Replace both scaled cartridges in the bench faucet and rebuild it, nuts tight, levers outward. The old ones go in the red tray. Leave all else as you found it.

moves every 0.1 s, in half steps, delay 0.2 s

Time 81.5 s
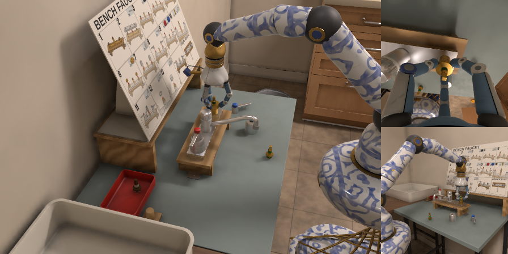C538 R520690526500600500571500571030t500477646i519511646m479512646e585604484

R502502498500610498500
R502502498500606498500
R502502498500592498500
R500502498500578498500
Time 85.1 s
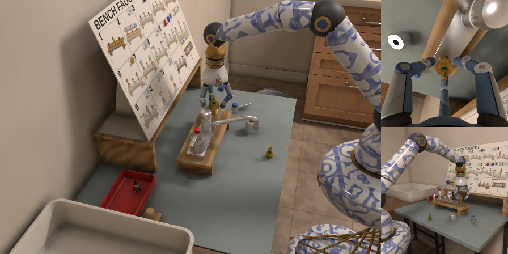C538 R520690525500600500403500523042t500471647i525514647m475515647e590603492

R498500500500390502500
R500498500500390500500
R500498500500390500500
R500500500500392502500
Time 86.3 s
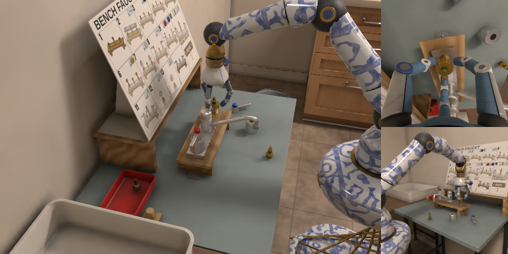C538 R520691525500600500563500423042t500471647i525514647m475515647e596606506

R500500502500436502500
hold
R500500498500498500500
hold
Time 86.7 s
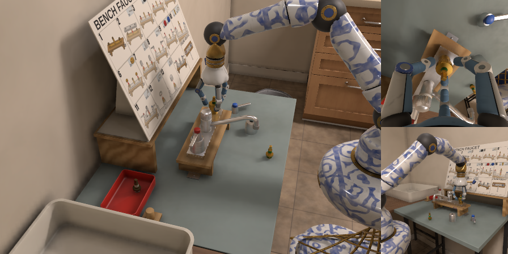C538 R520691526500600500596500472042t500471647i525514647m475515647e597608510

hold
R500500500t500503500i498499500m503498500
R500502498t500505500i496498500m505497500
Rt500505500m505497500
Rt500505500i496498500m505497500
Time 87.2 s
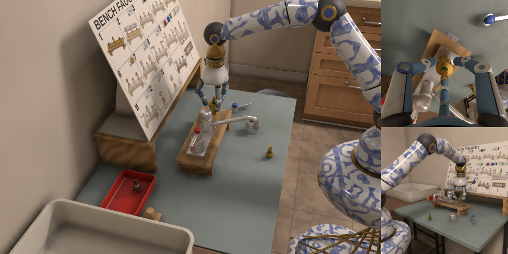C538 R520691526500600500596500471040t500472647i525514647m476514647e597608510

Rt500501500i496497500m505497500
R500500500500508500500t500504499i496498499m505497498
R500500500500546498500t500509496i489494495m512493494
R500502500500586498500t500515493i482490490m518489489
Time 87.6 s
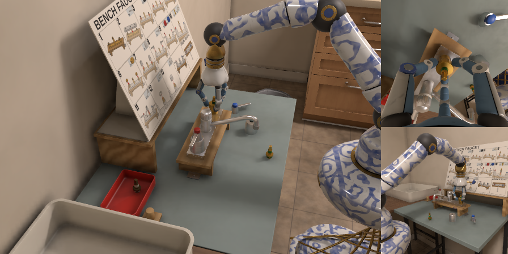C538 R520691525500600500596500471033t500475647i522512647m479512648e597608510

R500500500500606498500t500516493i480490490m519488489
R500500502500610498500i481490490m518488490
R500500502500610498500
R502498500500610498500
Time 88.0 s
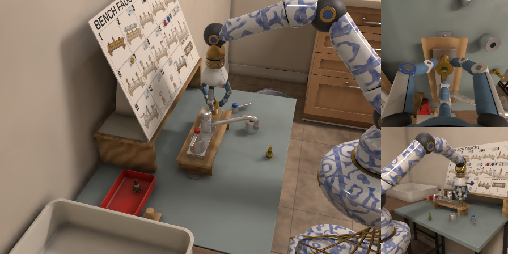C538 R520691525500600500560500420030t500477646i521511646m481512646e596606507

R502500500500610498500
R502500500500612498500
R502498500500610498500
R502500500500610498500
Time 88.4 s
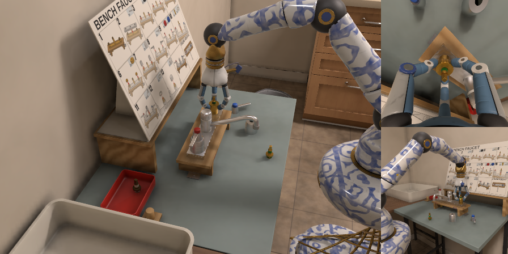C538 R520691525500600500481500402030t500477646i521511646m481512646e594604502

R502500500500610498500
R502500498498610498500
R500500498498610498500
R500500498500610496500
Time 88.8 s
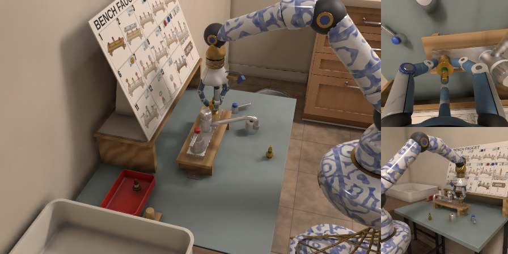C538 R520691526499600500415500448030t500477646i521512646m481512646e592603497

R500500498500610496500
R502500498500610498500
R502500498500610500500m517487490
R500500498500610500500
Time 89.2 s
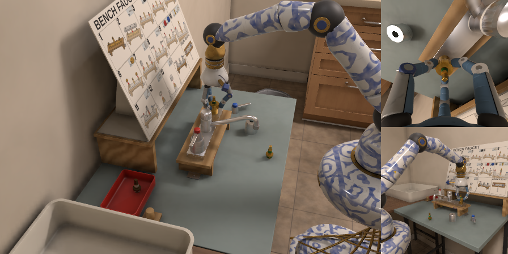C538 R520691526500600500404500528030t500477646i521511646m481512646e589603493

R500500498500608498500
R500500498498610498500
R500500498500610498500
R500500500500610498500
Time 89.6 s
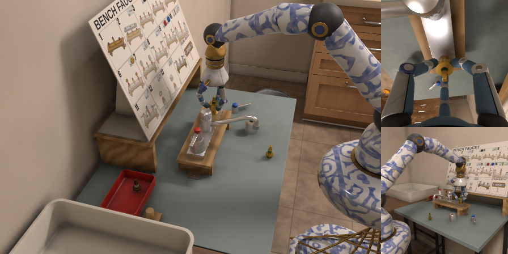C538 R520691526500600500455500589030t500477646i520512646m481511646e587603488

R500500500500610498500e493502487
R500500500500610500500
R500500500500610500500
R500500500500612498500
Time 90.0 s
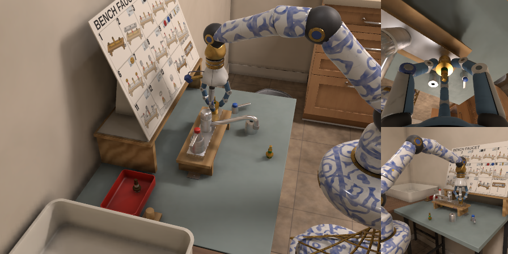C538 R520691525500600500535500594030t500477646i520512646m480511646e585604484

R498500500500612498500
R500500500500610498500
R500500500500610498500
R500500500500610498500
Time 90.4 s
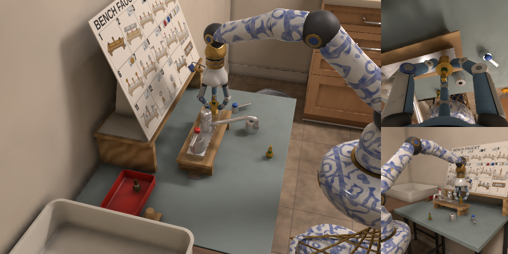C538 R520691525500600500593500537030t500477646i520512646m480511646e583605480

R500500500500610498500
R500500500500602498500
R500500500502564498500
hold
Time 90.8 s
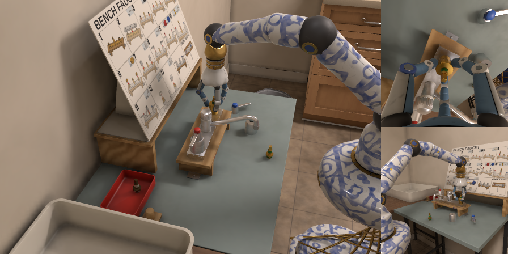C538 R520691525500600499590500457030t500477646i520512646m480511646e580607476

R500500502500504500500
hold
hold
R500498500t500508497i491495496m509493496
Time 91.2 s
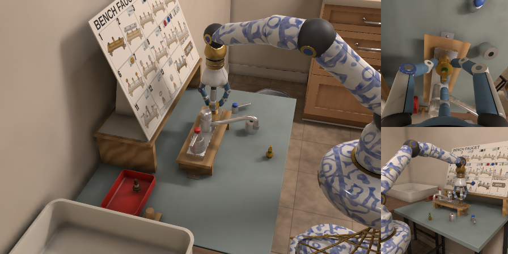C538 R520691525500600500580500440030t500477646i520512646m480511646e579608474

Rt500501500i499500500m501500500
Rt500499500i501500500m499500500
R500498502t500498500i501501500m499501500
Rt500498499i501501499m499500499
R500498500500492500500t500497500i502501500m498501500
R500498500500454500500t500497500i503501500m497501499
R500498500500412502500i502501500
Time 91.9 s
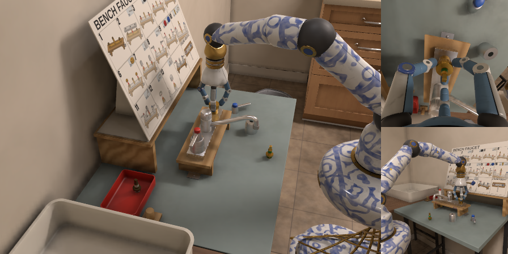C538 R520691525500600500581500441035t500474646i522513646m478513647e579608474

R500498500500394502500i502501500m498501500
R500498500500390502500t500499500
R500500500500390502500m499501500
R500500498500390502500t500499500
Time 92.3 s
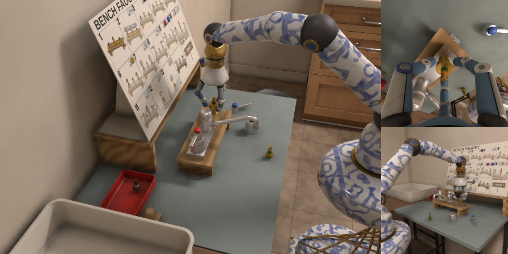C538 R520690525500600500600500501041t500472646i525514646m475514646e581606477

R500498498500390502500
R500500500500390502500
R500500502500390502500
R500498500500390502500
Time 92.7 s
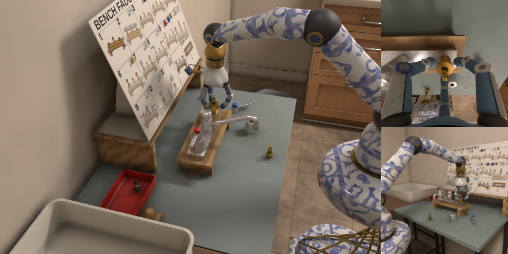C538 R520690525500600500567500574042t500471646i525515646m474515646e584605481

R500498500500390502500
R500500500500390500500
R500500500500390500500
R500500500498390502500
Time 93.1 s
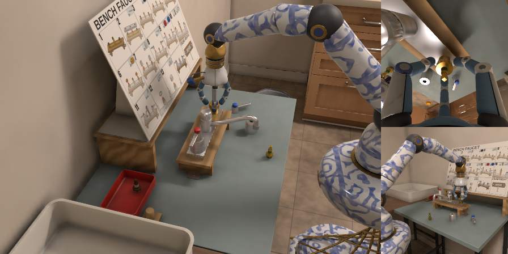C538 R520690525500600500490500600042t500471646i525515646m474515646e586603486

R502500500498392502500
R502500500500390502500
R500500500500388502500
R500498500500390502500
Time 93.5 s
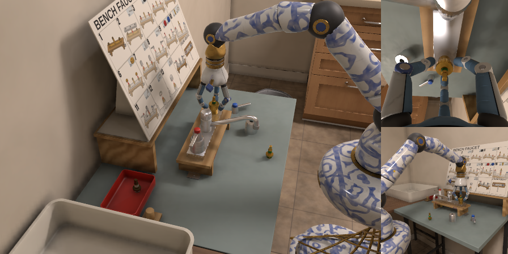C538 R520691525500600500420500560042t500471646i525515646m474515646e589603490

R500498500500390502500
R500500500500390502500
R500500500500390502500
R500500500500390502500
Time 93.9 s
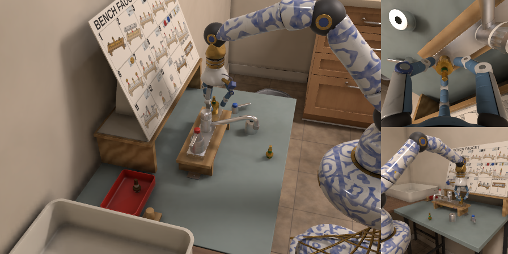C538 R520691525500600500402500482043t500471646i525515646m474515646e591603495

R500500500500390502500
R500500500500390502500
R500500500500392502500
R500500500502390502500
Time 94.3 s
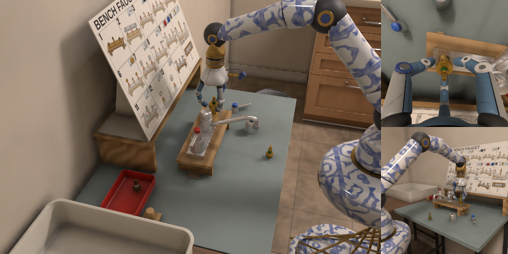C538 R520691525500600500447500415043t500471646i525515646m474515646e593604499

R500498500502390502500
R502498500500390502500
R500500500500390502500
R500500500500390502500
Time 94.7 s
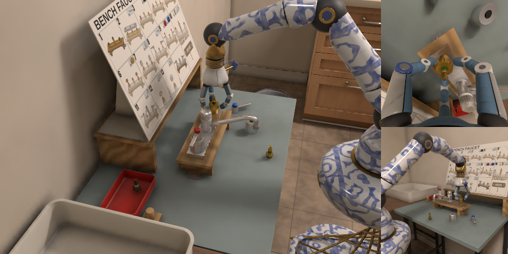C538 R520691525500600500527500404043t500471646i525515646m474515646e595605504

R500500500500390502500
R502500500500398502500
R500500500500436500500
R500498500500478500500
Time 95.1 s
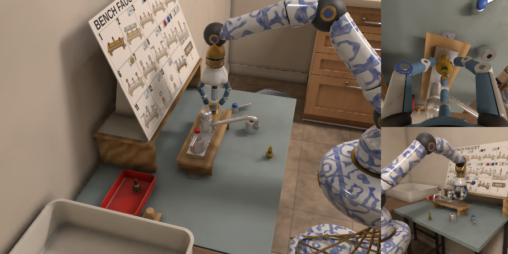C538 R520691525500600500589500454043t500471646i525515646m474515646e597607509

R500500500
hold
hold
hold
R500502500t500505500i497498500m504498500
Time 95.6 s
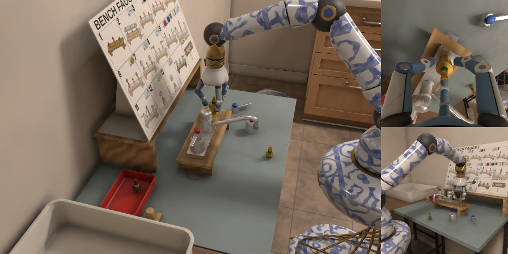C538 R520691525500600500596500472043t500471646i525515646m474515646e597608510

hold
R500502500t500505500i497498500
Rt500505500i497498500m504498500
Rt500500501i497498500m504498500
R500500500500508500500t500499500i496498500m501499500
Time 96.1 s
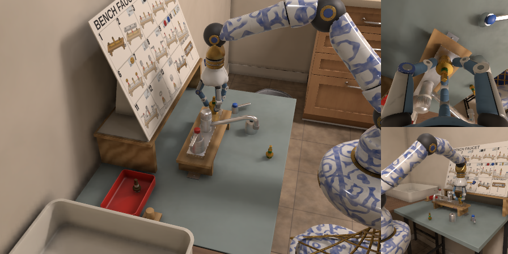C538 R520691525500600500596500472035t500475647i522513646m478513646e597608510

R500500500500546500500t500512495i487493494m513492494
R500500500500586498500t500524488i474485484m526485484
R500500500500604498500t500532482i465481474m535479473
R500500500500608498500t500530483m534479474
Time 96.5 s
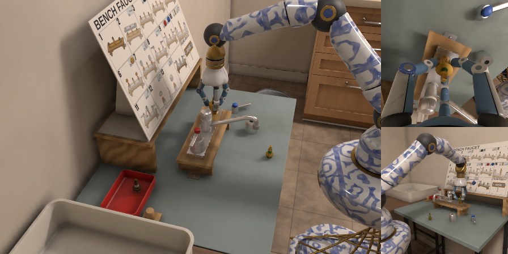C538 R520692525500600500587500450031t500476647i520511646m480512646e597607509

R502498500500608498500m533478475
R500498498500608498500
R500498498500608498500
R500498498500610498500
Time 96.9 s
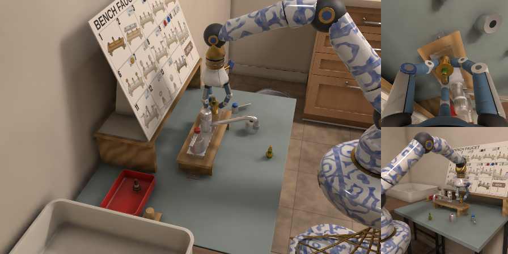C538 R520692526500600500524500403029t500478646i520510646m481513646e595605505

R500498498500610498500
R500498498500608498500i465483475m532477475
R500498500500608498500
R500498500500608498500
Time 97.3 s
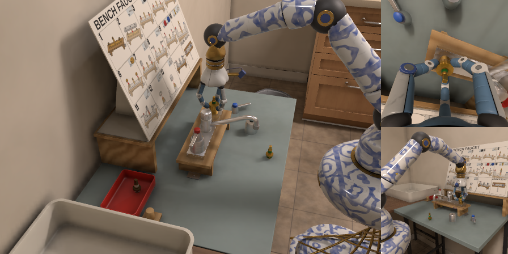C538 R520692526500600500445500417029t500478646i520510646m481513646e593604500

R500498500500610498500
R500498500500608498500
R500498500500608498500
R500498500500610498500
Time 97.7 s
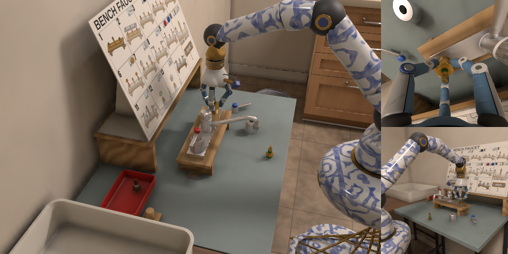C538 R520692525500600500401500483029t500478646i520511646m481512646e591603495

R500498500500610500500
R500498500500608500500
R500498500498608498500
R500498500498608498500e493504489
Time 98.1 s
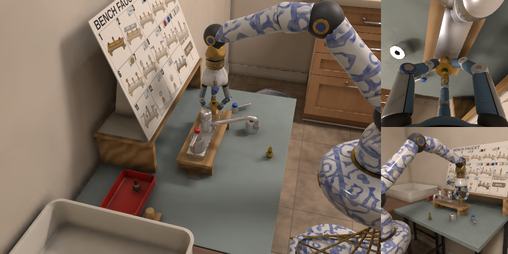C538 R520691525500600501420500561029t500478646i520511646m481512646e589603490

R500498500500608498500i465483475m532477475
R500498500500608498500
R500498500500610498500
R500498500500610498500
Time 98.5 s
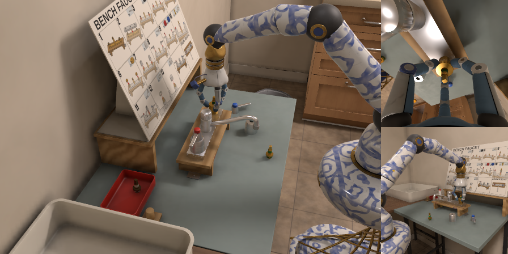C538 R520691525500600500489500599029t500478646i520511645m480512646e587604487

R502498500500608498500
R502498500500608500500
R502498500500610498500
R502498500500610498500
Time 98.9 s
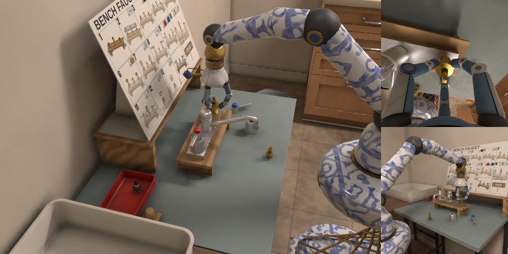C538 R520691525500600500565500576029t500478646i519511645m480511646e584605483

R500498500500608498500
R500498500500608498500
R500498500500608498500
R500498500502602498500m531475475
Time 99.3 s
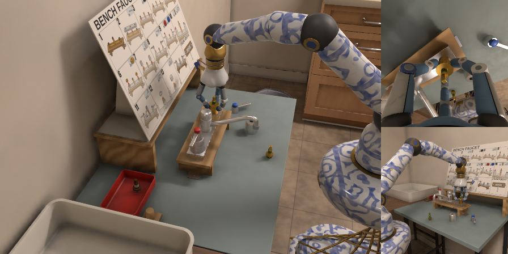C538 R520691525500600500600500504029t500478646i520510645m481513646e582606478

R500498500500564498500
R500498500500524500500
Ri464486475
hold
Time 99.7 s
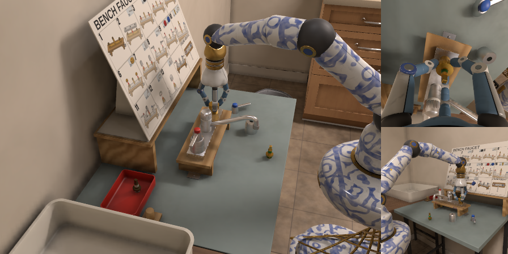C538 R520691525500600500586500448029t500478646i521509645m481513646e579608474

hold
hold
Ri463487475m530473475
R500496500
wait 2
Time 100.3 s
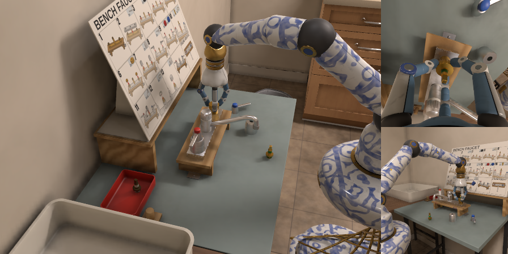C538 R520691525500600500586500448029t500478646i520510645m481513646e579608474

Rt500515493i480492490m517486490
R500498500t500499500i499500500m501500500
Ri501500500m499500500
R502496500t500499500i501501500m499500500
Rt500499500m498500500
Rt500498500i501501500m498500500
R500498500t500491500i507505500m492503500
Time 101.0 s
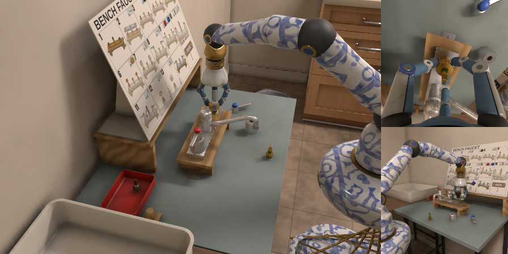C538 R520691525500600500585500448034t500476646i523511646m479515646e579608474

R500492500t500486500i510507500m489504500
R500472502500498500500t500489500
R502448502500494500500t500495500i505504500
R510434499500492500500
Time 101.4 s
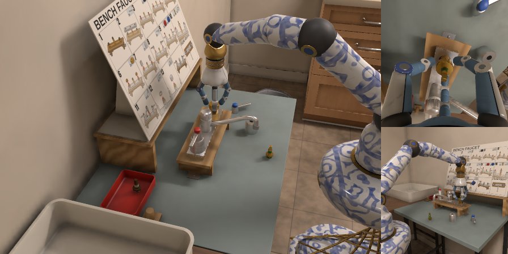C538 R520690525500600500585500448047t500468647i528514646m473516646e580608474

R524434498500490500500
R546454495500490500500
R568482493500490498500
R580510492500490498500
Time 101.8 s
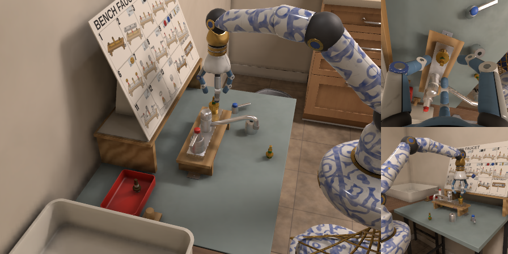C538 R522678525499600500588501452059t500462647i533518646m468519646e584603474

R584534493500490500500
R580552494500490500500
R572562493500490498500
R556570494500490498500
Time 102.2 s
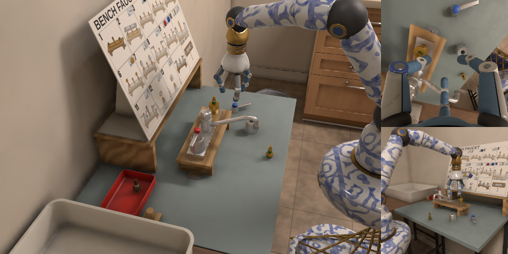C538 R538679524499600500591501459059t500462647i533518646m468519646e596594471

R544576495500490498500
R528566497500492500500
R516552498502494500500
R506528499502496500500
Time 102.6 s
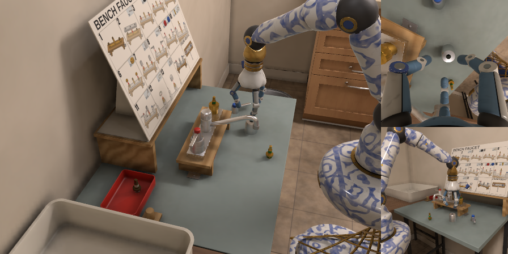C538 R551694522500600500594500466059t500462647i533518646m468519646e599591471

R500508500
hold
hold
hold
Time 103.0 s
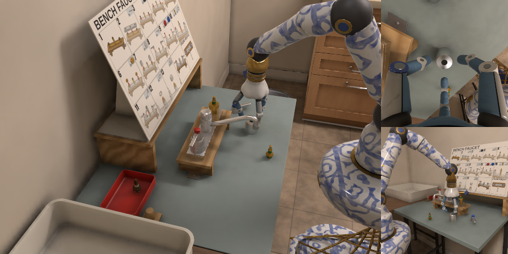C538 R553701522500600500595500470059t500462647i533518646m468519646e597593472

R498518502
R498536502
R498540502
R500532500
R502520500
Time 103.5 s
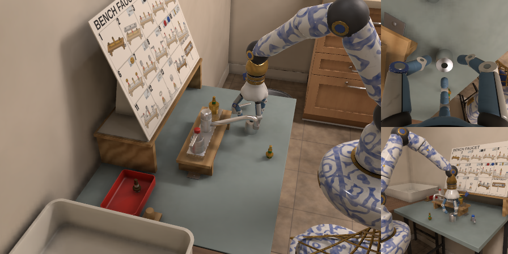C538 R553705523500600500595500469059t500462647i533518646m468519646e595594472

hold
hold
hold
hold
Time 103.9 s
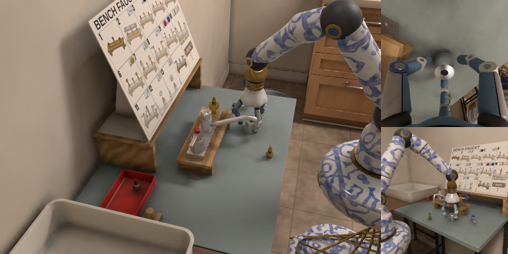C538 R553710523500600500595500469059t500462647i533518646m468519646e592596473

R500502498t500505500i496498500m504498500
hold
R500502498t500505500m504498500
Rt500505500i496498500m504498500
Rt500505500i496498500m504498500
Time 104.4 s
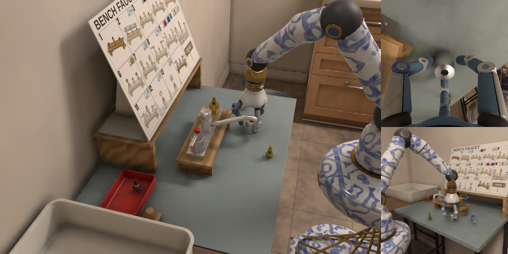C538 R553710522500600500595500470051t500467647i530517646m471517646e592596473

Rt500505500m504498500
Rt500505500i496498500m504498500
Rt500499500i500501500m504497500
Rt500504498i495497498m505496498
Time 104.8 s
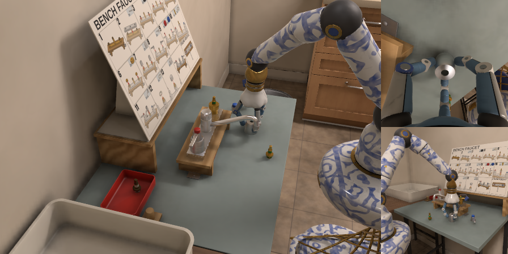C538 R553710522500600500595500470043t500472647i526515646m474515647e592596473

R500496500t500509496i488493495m511493495
R500470500500496500500t500514495i483490493m516491493
R498438500500492500500m515492493
R490414501500490500500
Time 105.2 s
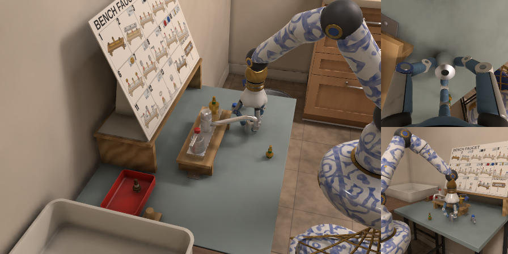C538 R553709522500600500595500470040t500473646i525515646m476513646e592596473

R480402502500490500500
R464404504500488500500
R448410505498488498500i485490494
R430420507498490498500
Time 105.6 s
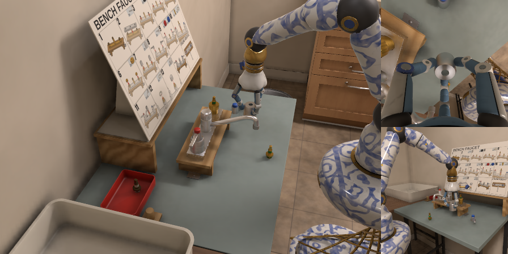C538 R550690522500600501597501477039t500473646i525515646m476513646e600591471

R418432509500490500500
R410448507500488500500
R408464508498488500500
R422484508498488502500
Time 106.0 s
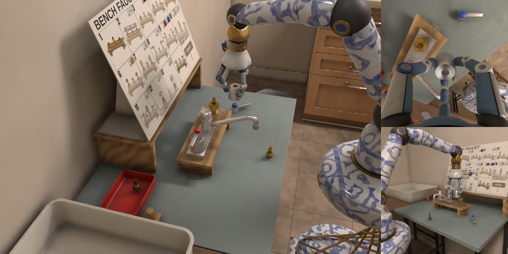C538 R535674524500600501599500485039t500473646i525514646m477514646e596593472

R444500506498490502500
R472504503500494502500
R490504499
hold
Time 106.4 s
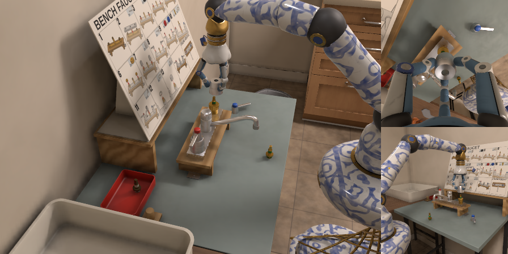C538 R520671525501600500600499493039t500473646i525514646m477514646e585603477

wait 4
R500500500
R498504500i484490493m515493494
R498510500
R500516500
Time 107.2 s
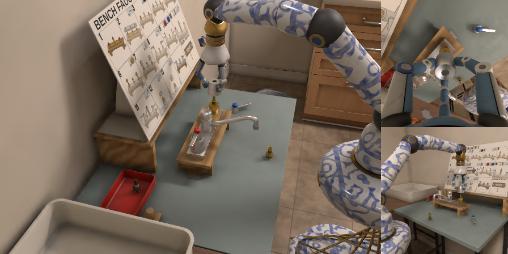C538 R520671525500600500600500493039t500473646i525514646m477514646e585603477

R500526500
R500538500
R500548500
R502552500
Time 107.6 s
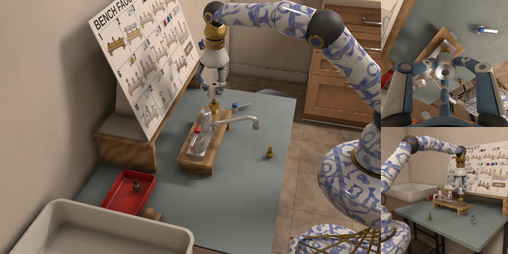C538 R520675525500600500600500493039t500473646i526514646m477514646e584604477

R502552500
R500548500
R500534500
R500520500
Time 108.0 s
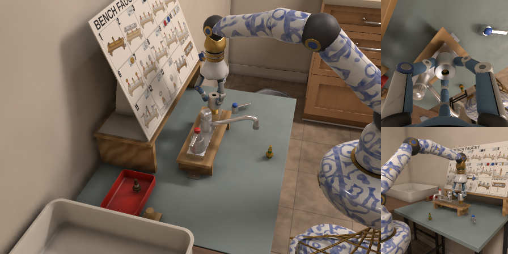C538 R520686525500600500600500493039t500473646i526514646m477514646e582606476

R500510500
hold
hold
hold
